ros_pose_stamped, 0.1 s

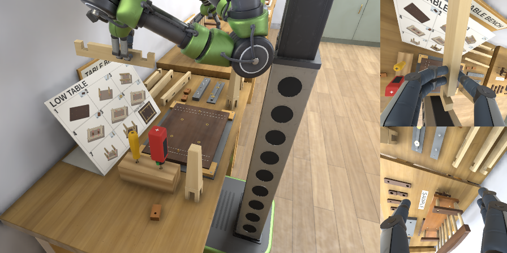R 296 -475 1033, 18 -19 -96, 90 43 9, 126, tips 0 -75 146, 12 74 147, -12 74 147. L 349 191 1142, 23 -28 -93, 15 -94 32, 12, tips 0 29 149, 12 1 141, -12 0 141. Base. Camera -54 781 1413, 26 -75 -61, -94 -33 0
right_pose: {position: {x: 0.2963, y: -0.4754, z: 1.0332}, orientation: {x: 0.532, y: 0.836, z: -0.031, w: 0.129}}
right_gripper: {position: 0.1261}
right_thumb: {thumb_x: 0.0000, thumb_y: -0.0748, thumb_z: 0.1456}
right_index: {index_x: 0.0115, index_y: 0.0737, index_z: 0.1467}
right_middle: {middle_x: -0.0115, middle_y: 0.0737, middle_z: 0.1467}
left_pose: {position: {x: 0.3486, y: 0.1905, z: 1.1420}, orientation: {x: 0.979, y: 0.091, z: 0.101, w: 0.154}}
left_gripper: {position: 0.0115}
left_thumb: {thumb_x: 0.0000, thumb_y: 0.0291, thumb_z: 0.1486}
left_index: {index_x: 0.0115, index_y: 0.0006, index_z: 0.1405}
left_middle: {middle_x: -0.0115, middle_y: 0.0003, middle_z: 0.1408}
base: {forward: 0.0000, left: 0.0000, turn_left: 0.000}

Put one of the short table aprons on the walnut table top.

right_pose: {position: {x: 0.2963, y: -0.4753, z: 1.0333}, orientation: {x: 0.532, y: 0.836, z: -0.031, w: 0.129}}
right_index: {index_x: 0.0115, index_y: 0.0736, index_z: 0.1468}
right_middle: {middle_x: -0.0115, middle_y: 0.0736, middle_z: 0.1468}
left_pose: {position: {x: 0.3135, y: 0.1337, z: 1.0985}, orientation: {x: 0.989, y: 0.025, z: 0.039, w: 0.137}}
left_gripper: {position: 0.0000}
left_thumb: {thumb_x: 0.0000, thumb_y: 0.0099, thumb_z: 0.1436}
left_index: {index_x: 0.0115, index_y: 0.0152, index_z: 0.1309}
left_middle: {middle_x: -0.0115, middle_y: 0.0131, middle_z: 0.1332}
base: {forward: 0.0002, left: -0.0001, turn_left: 0.000}
